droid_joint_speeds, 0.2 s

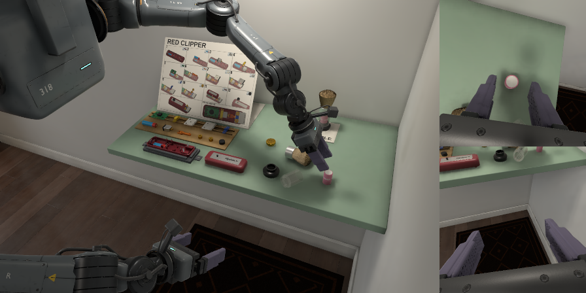R joints 41 50 -61 90 -41 17 -151, 517 -136 64, 21 82 -53, 98 -15 14, 94. L joints 83 32 -106 68 -44 -19 -54, 716 250 85, 55 2 -84, 5 -100 1, 49. Torso joints 546. Camera 802 -512 732, -39 68 -62, 90 44 -8

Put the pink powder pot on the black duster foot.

[0.00, 0.00, 0.00, 0.00, 0.00, 0.00, 0.00, 0.00, 0.02, -0.01, -0.03, -0.01, 0.03, 0.02, 0.01, 0.47, 0.000]
